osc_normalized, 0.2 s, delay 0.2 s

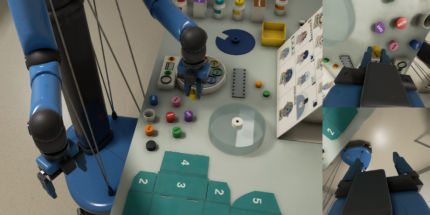R 412 -442 144, 0 0 -100, 0 -100 0, 94. L 434 64 69, 1 0 -100, -94 -34 -1, 28. Base. Camera 1046 -717 1113, -47 48 -75, 75 66 -5

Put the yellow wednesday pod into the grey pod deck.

[0.000, 0.000, 0.000, 0.000, 0.000, 0.000, -1.00, -0.056, 0.203, 0.142, 0.001, -0.010, 0.010, 0.52, 0.000, 0.000, 0.000]
